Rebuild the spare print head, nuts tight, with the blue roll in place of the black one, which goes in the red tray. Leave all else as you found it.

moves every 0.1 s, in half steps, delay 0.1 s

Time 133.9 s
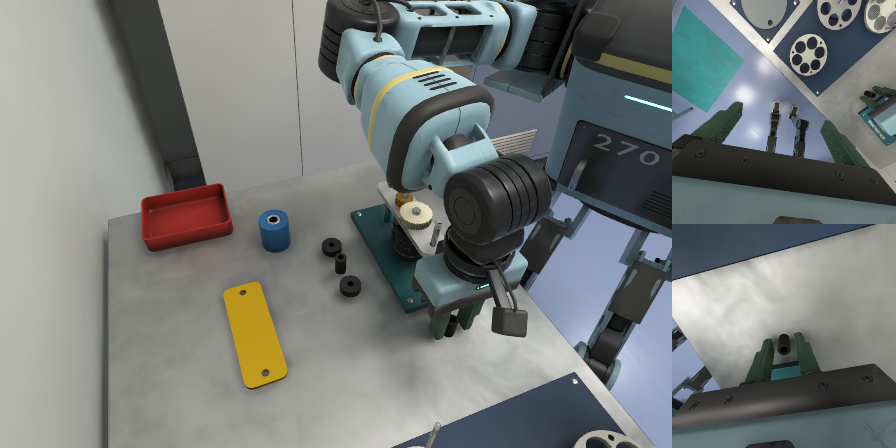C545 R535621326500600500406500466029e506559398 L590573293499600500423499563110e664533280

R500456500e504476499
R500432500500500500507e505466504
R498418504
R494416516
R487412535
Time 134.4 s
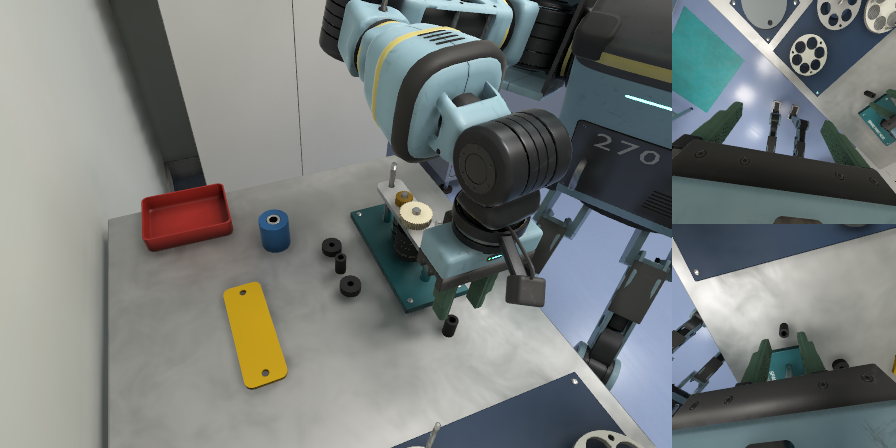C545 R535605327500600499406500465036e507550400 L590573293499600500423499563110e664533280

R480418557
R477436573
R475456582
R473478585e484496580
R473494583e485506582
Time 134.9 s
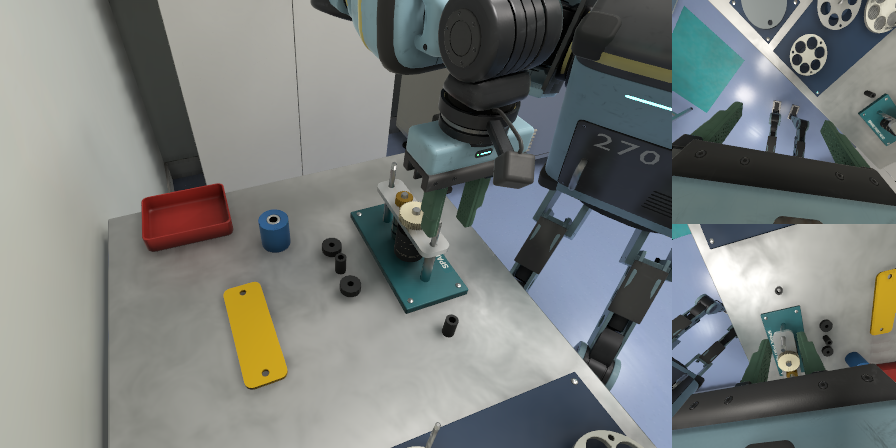C545 R529587345500600499406500465036e502545420 L590573293499600500423499563110e664533280

R475506582e488512583
R478516575e491520576
R483534557
R488552537
R493556519
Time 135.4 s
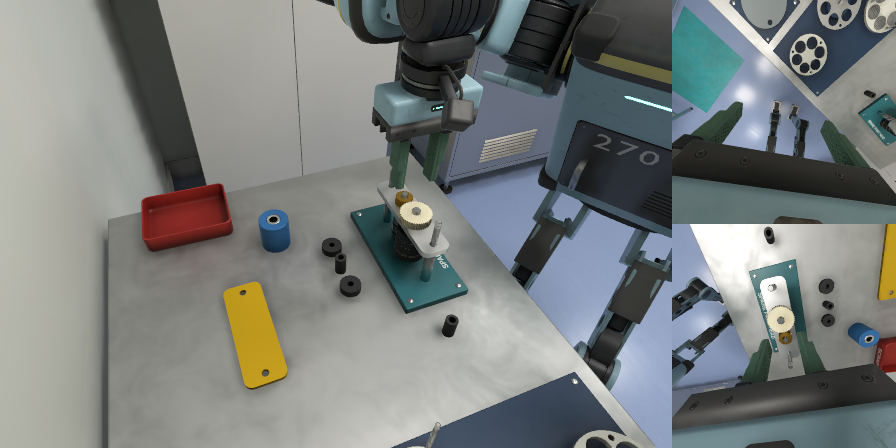C545 R523592364500600499406500465036e500552438 L590573293499600500423499563110e664533280

R497550507
R501532502
R500516500
R500506500
hold
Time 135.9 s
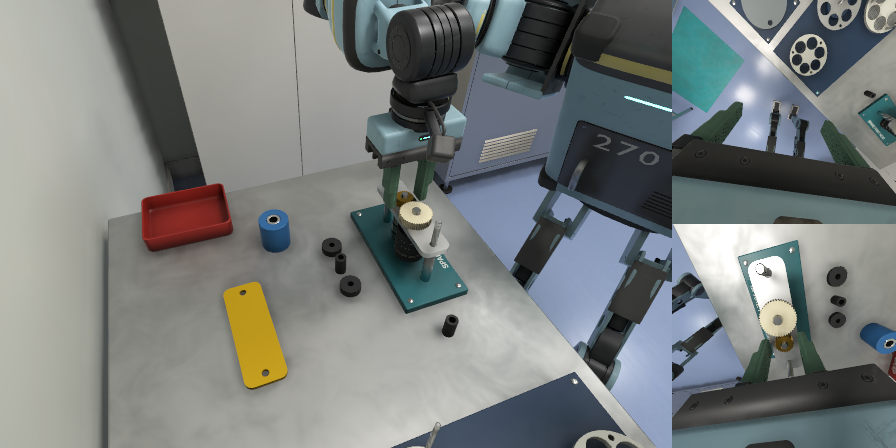C545 R523602366500600500406500465036e499555439 L590573293499600500423499563110e664533280

hold
R500500500500502500463
hold
hold
hold
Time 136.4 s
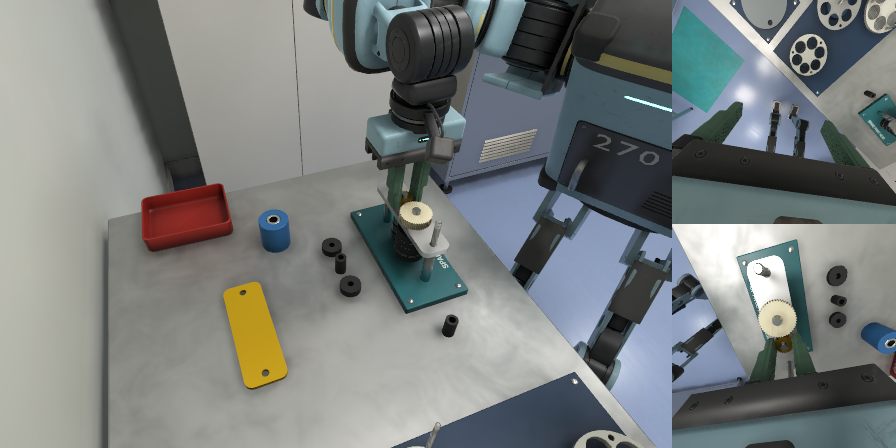C545 R523602366500600500406500466022e499555439 L590573293499600500423499563110e664533280

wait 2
R500490500
R499480498
R501464497
R499454498e505476497
R491464497
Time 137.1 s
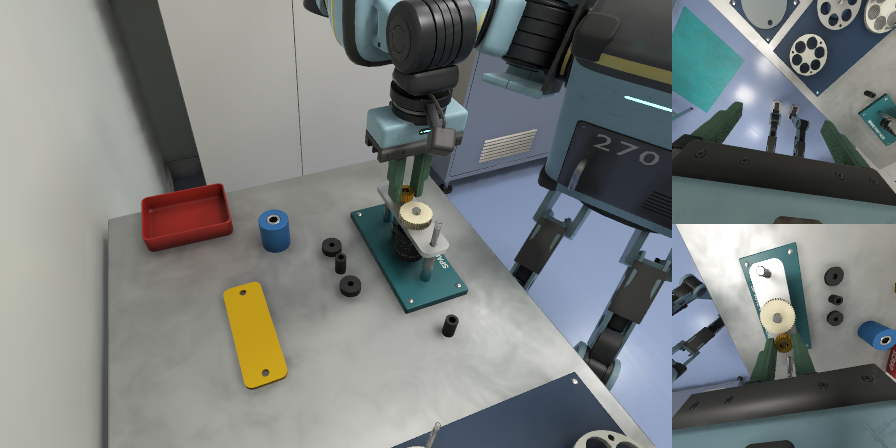C545 R523598366500600500406500466022e499554439 L590573293499600500423499563110e664533280

R479484490
R458496480
R440500471
R428512464
R422526463501500502500
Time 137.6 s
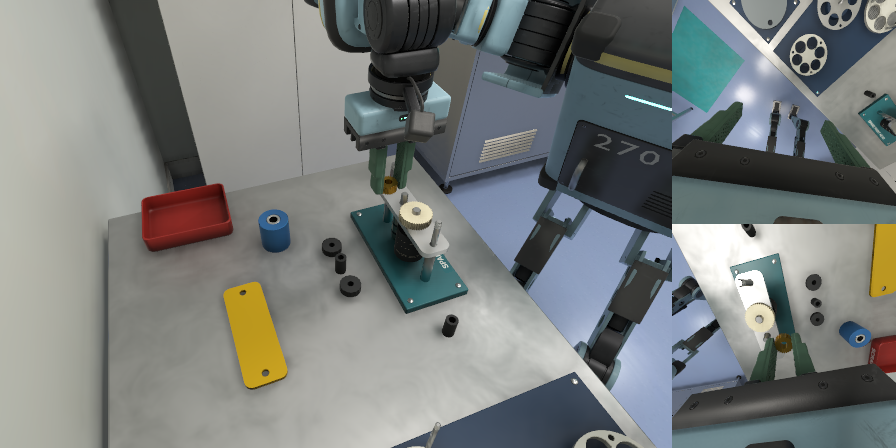C545 R512593361501600500406501466022e499553435 L590573293499600500423499563110e664533280

R422546463e497516473
R423564465e497520473
R434572470e497522473
R447574475
R467572483
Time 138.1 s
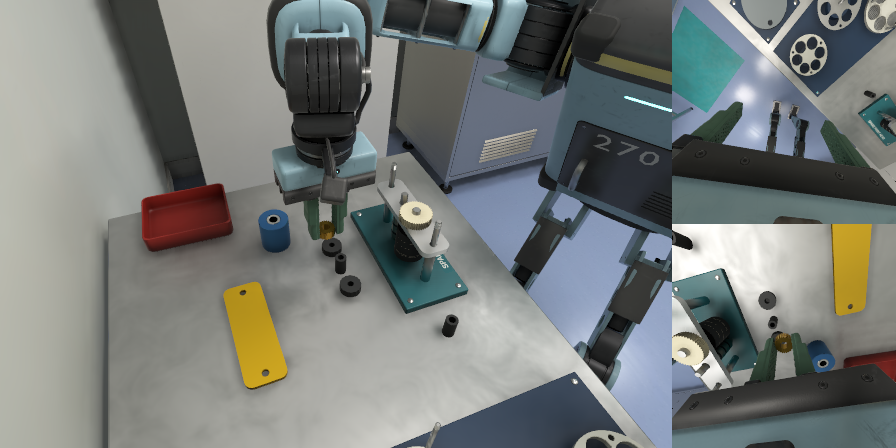C545 R492608351501600500406501466022e498558427 L589573293499600500423499563110e664533280

R484568494
R494552499498498501500
R500538500
R502522499
R500510500
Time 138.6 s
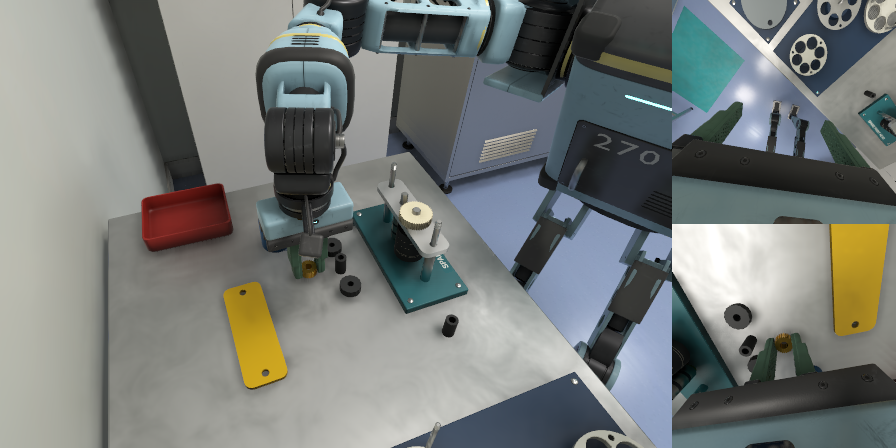C545 R489623350500600500406500466022e498564427 L590573293499600500423499563110e664533280

hold
hold
R500504500500500500515
R500502500
hold
hold
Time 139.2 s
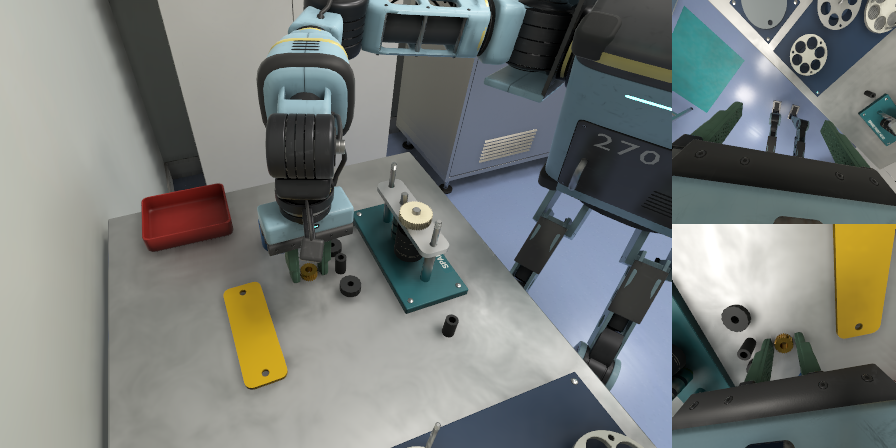C545 R489623350500600500406500466037e498564427 L590573293499600500423499563110e664533280

hold
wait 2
R500492500
R500484500
R501464502
R506444501500500500520
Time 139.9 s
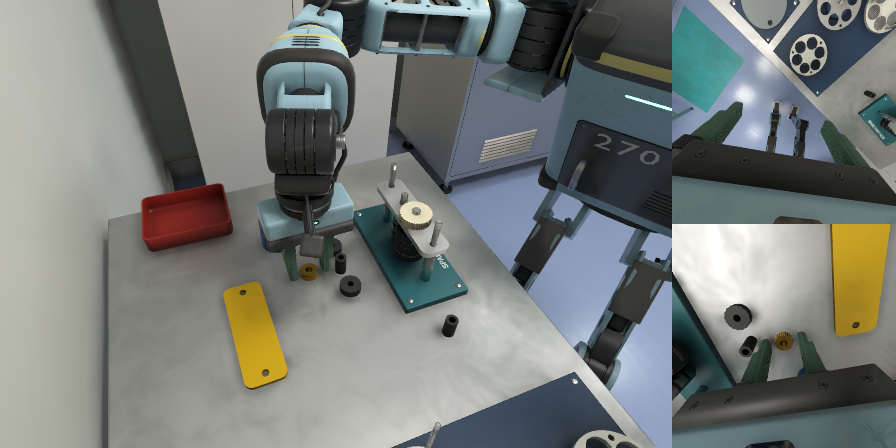C545 R489620350500600500406500465037e498563427 L590573293499600500423499563110e664533280

R518428502
R533422507
R551422512e506462508
R567426513
R576442517
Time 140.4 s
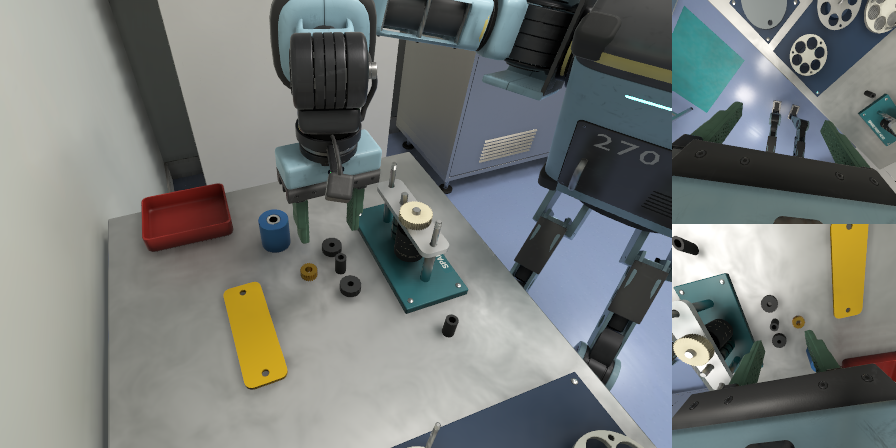C545 R500598352500600499406500465057e499554429 L590573293499600500423499563110e664533280

R579462517502502499500
R579482517
R576494517
R565500514
R553502511e503488501
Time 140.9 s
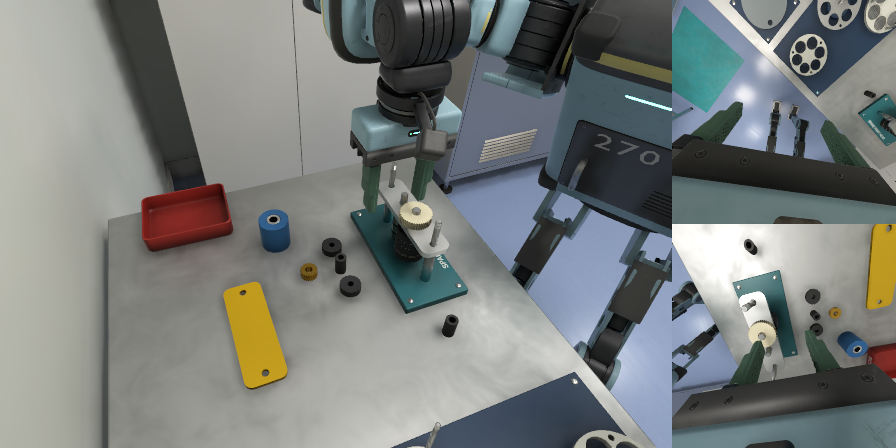C545 R520593357500600500406500466057e500551430 L590573293499600500423499563110e664533280

R533514507
R517524503
R507534503
R503538501
R500528500
